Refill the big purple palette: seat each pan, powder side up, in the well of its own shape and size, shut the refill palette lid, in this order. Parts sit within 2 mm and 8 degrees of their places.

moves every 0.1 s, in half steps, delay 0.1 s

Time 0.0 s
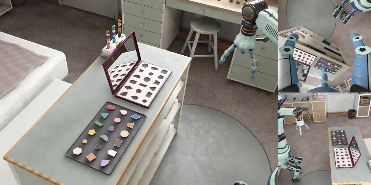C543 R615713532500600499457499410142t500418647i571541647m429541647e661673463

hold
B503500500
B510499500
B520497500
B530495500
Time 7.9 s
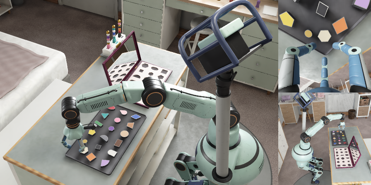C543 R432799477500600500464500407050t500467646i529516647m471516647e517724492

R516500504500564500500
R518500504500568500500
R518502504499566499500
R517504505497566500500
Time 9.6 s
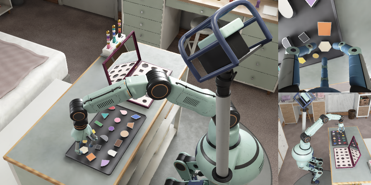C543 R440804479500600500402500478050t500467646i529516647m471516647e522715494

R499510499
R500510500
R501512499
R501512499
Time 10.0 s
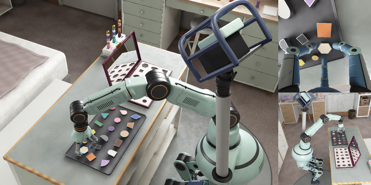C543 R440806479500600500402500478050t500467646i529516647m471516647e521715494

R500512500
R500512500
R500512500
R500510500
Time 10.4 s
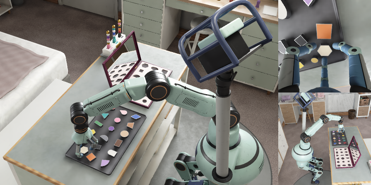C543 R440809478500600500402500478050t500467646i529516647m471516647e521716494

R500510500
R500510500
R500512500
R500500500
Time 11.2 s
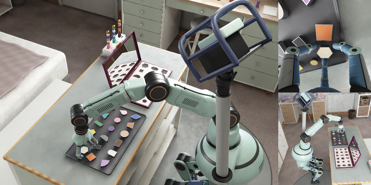C543 R440811478500600500402500478051t500467646i529517646m471516647e520717494

R500500500
hold
R500496500
R500494500t500508500i494496500m507496500
R500494500t500511500i490494500m511494500
Rt500511500i490494500
R500500500t500503499i496497499m505497498
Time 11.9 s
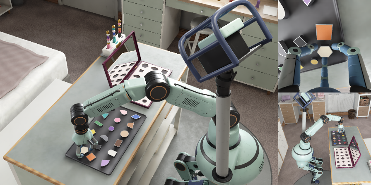C543 R440810478500600500402500478039t500473646i524514646m476513647e521717494

Rt500505497i492495496m508495495
Rt500509496i488493494m513493494
Rm512494495
hold
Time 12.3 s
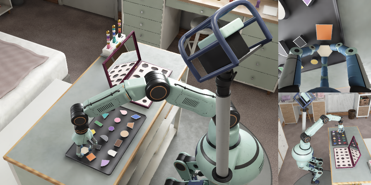C543 R440810478500600500402500478034t500475646i522512646m478512646e521717494

Rm511494495
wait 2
R500482500
R501466501
R509462514500498500500
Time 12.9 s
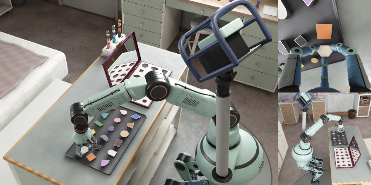C543 R440807478500600500402500478034t500475646i522512646m478512646e521716494

R518470534500494500500
R530476564500490500500
R542482590499486499500
R551488606500484497500
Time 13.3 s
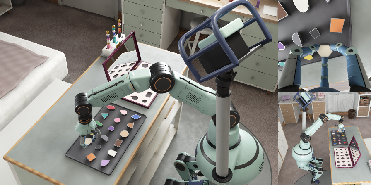C543 R445801489499600500404499472034t500475646i522512646m478512646e526709498

R555496610501482499500
R555498613501482499500
R555498613501482499500
R554500612501482499500
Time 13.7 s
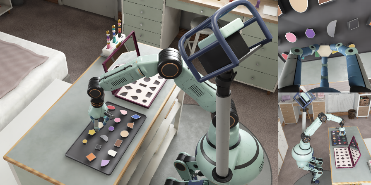C543 R457800513500600499408500460034t500475646i522512646m478512646e534699509

R555502613501482499500
R552500613501482499500
R551500612501482501500
R552500613503482500500
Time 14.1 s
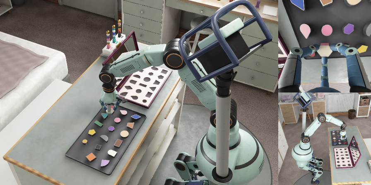C543 R469800538500600499415500447034t500475646i522512646m478512646e541694519

R552500613501484499500
R551500612501484499500
R549500613501482499500
R551500615501482499500m510494496
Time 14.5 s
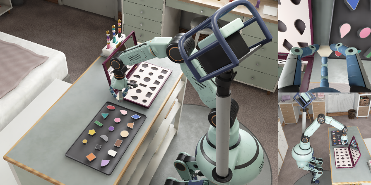C543 R480800563500600499423499437034t500475646i522512646m478512646e547692528

R551500615501482499500
R549500613501482499500
R548500615503482500500
R548500615503482500500
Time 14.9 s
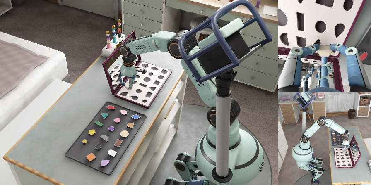C543 R491800589500600499432499427034t500475646i522513646m478512646e549695538

R548500615501482499500
R548500615501482499500
R547500616501482499500
R547502613501484501500
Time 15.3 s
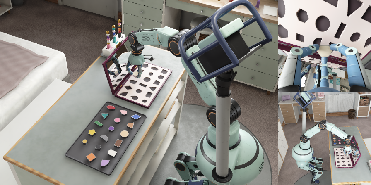C543 R502800615500600499443500418034t500475646i522513646m478512646e552702550

R547504613501484501500
R542504604501484499500
R536506590501486499500
R526508563503490500500
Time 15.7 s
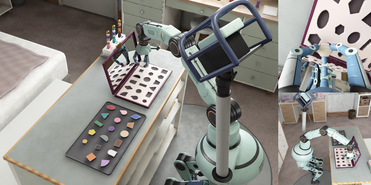C543 R512801638500600499454499411034t500475646i522513646m478512646e554714565

R515506536
R506502514500498500500
R500500503
hold
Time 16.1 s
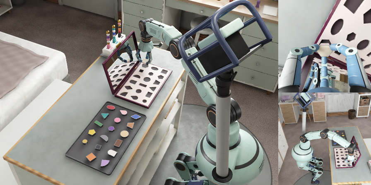C543 R515802645500600499457499410034t500475646i522513646m478512646e556721571

R500500500503500500500
hold
hold
R500508497
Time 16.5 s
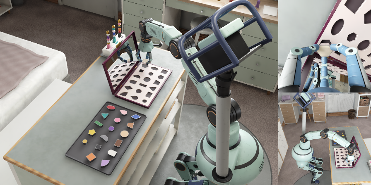C543 R515802645500600500457500410034t500475646i522513646m478512646e556720570

R498514496
R498518496
R500520497
R501520499
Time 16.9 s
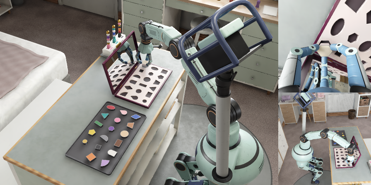C543 R514805645500600500457500410034t500475646i522513646m478512646e555721570

R500516500
R499512501
R500508500
R500504500
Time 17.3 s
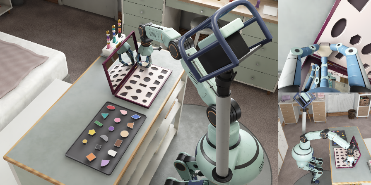C543 R515808645500600500457500410034t500475646i522513646m478512646e555722571

hold
hold
Rt500505498i494497497m505497498
Rt500501500i499500500m501500500
Rt500498500i502501500m498501500
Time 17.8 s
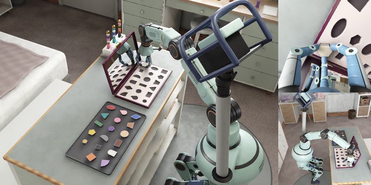C543 R515809645500600500457500410035t500475646i522513646m478512646e555722571

Rt500497500i503501500m497502500
Ri502501500
hold
R500492500t500498500
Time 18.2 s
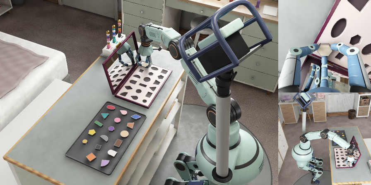C543 R514809645500600500457500410039t500473646i524514646m476513646e555722571

R500478500t500497500i502501500
R497468492t500500501i500500501m501500500
R492468476t500501500m500500501
R482474450499502501500t500501500
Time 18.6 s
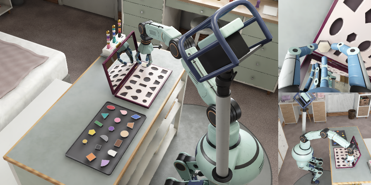C543 R514804643500600500457500410041t500471647i525514646m475514646e555720570

R470480419
R462486395
R460490385
R458496382499502499500
